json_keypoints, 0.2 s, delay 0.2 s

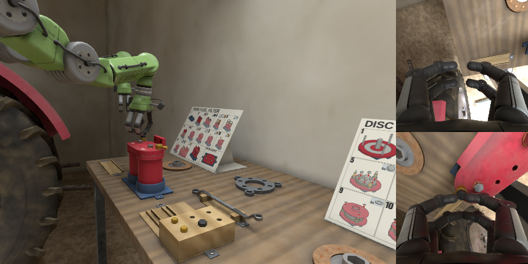R 484 122 972, -9 10 -99, -74 -67 0, 11, tips 18 -14 131, 18 13 131, -18 6 129, -18 -6 130. L 529 458 1032, 0 0 -100, -24 -97 0, 15, tips 19 15 131, 18 -16 131, -18 -15 131, -18 16 131. Base. Camera 195 -734 1109, 54 83 -14, 84 -54 2
{"right": {"points": [495.5, 110.4, 1090.4, 495.7, 132.8, 971.5, 472.8, 112.1, 971.5], "thumb": [17.8, -13.9, 131.2], "index": [18.4, 13.1, 131.0], "middle": [-18.4, 5.8, 129.5], "ring": [-18.4, -5.9, 129.6]}, "left": {"points": [529.4, 458.9, 1151.8, 524.7, 441.4, 1031.8, 533.0, 475.4, 1031.7], "thumb": [18.7, 15.5, 130.7], "index": [18.4, -15.5, 131.0], "middle": [-18.4, -15.4, 130.6], "ring": [-18.4, 15.7, 130.8]}, "base": [0.0, 0.0, 0.000]}

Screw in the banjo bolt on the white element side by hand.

{"right": {"points": [496.9, 109.6, 1089.4, 509.9, 123.3, 970.5, 490.4, 127.9, 970.6], "thumb": [18.0, -6.5, 127.4], "index": [18.4, 1.1, 124.0], "middle": [-18.4, -3.2, 124.3], "ring": [-18.4, 3.1, 124.5]}, "left": {"points": [529.3, 458.6, 1151.9, 524.6, 441.2, 1032.0, 532.9, 475.3, 1031.8], "thumb": [18.7, 15.9, 130.7], "index": [18.4, -15.6, 130.9], "middle": [-18.4, -14.7, 130.6], "ring": [-18.4, 15.8, 130.8]}, "base": [0.2, -0.1, -0.001]}
